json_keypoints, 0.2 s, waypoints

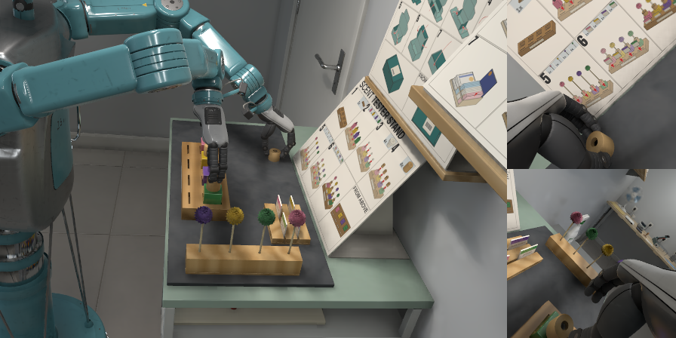R 477 -131 136, 1 0 -100, 9 -100 0, 51, tips 15 13 124, 24 79 125, 7 79 125. L 675 140 34, 0 0 -100, -100 0 0, 27, tips 15 -24 125, 24 -65 126, 7 -66 126. Base. Camera 375 -1062 715, 17 84 -52, 98 -12 13
{"right": {"points": [476.3, -130.6, 256.0, 473.9, -95.8, 135.9, 480.1, -166.2, 136.1], "thumb": [14.7, 13.0, 124.5], "index": [24.4, 78.6, 125.3], "middle": [6.9, 78.7, 125.4]}, "left": {"points": [674.6, 140.0, 153.7, 651.5, 140.6, 33.7, 698.1, 140.4, 33.8], "thumb": [15.4, -23.5, 124.6], "index": [24.2, -64.6, 125.6], "middle": [6.6, -65.7, 125.8]}, "base": [0.0, 0.0, 0.000]}

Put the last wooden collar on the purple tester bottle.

{"right": {"points": [464.7, -159.9, 274.0, 449.9, -128.5, 153.9, 478.5, -192.6, 154.1], "thumb": [14.7, 13.4, 124.8], "index": [23.4, 79.5, 125.3], "middle": [6.9, 78.8, 125.6]}, "left": {"points": [674.4, 139.8, 153.8, 659.1, 140.5, 33.8, 690.0, 140.3, 33.8], "thumb": [15.4, -33.5, 122.6], "index": [23.2, -62.6, 124.6], "middle": [6.6, -61.7, 123.8]}}
